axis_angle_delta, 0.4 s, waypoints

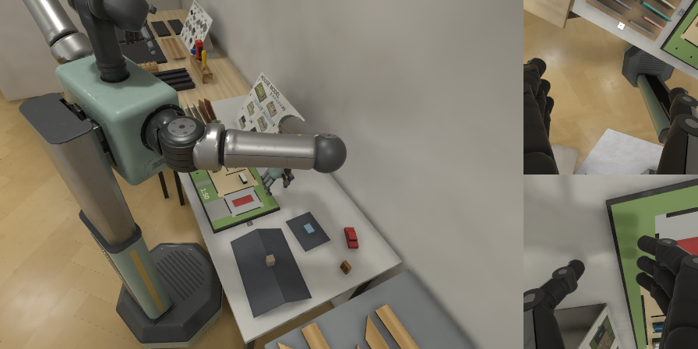R 444 -274 66, 0 0 -100, -87 49 -1, 57, tips 0 -38 145, 23 36 147, 0 37 146, -23 36 147. L 363 426 426, 0 0 -100, 0 -100 0, 126, tips 0 76 145, 23 -74 147, 0 -74 147, -23 -74 147. Base. Camera -228 -714 995, 53 42 -73, 67 -74 7

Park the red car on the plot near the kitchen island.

right position: 3.0 -16.1 -0.3; rotation: 0.01 0.03 -1.00 7.8; thumb: 0.0 0.0 0.0; index: 0.0 0.0 0.0; middle: 0.0 0.0 0.0; ring: 0.0 0.0 0.0
left position: 0.0 0.0 0.0; rotation: 0.86 -0.52 -0.04 0.1
base: 0.0 0.0 0.0
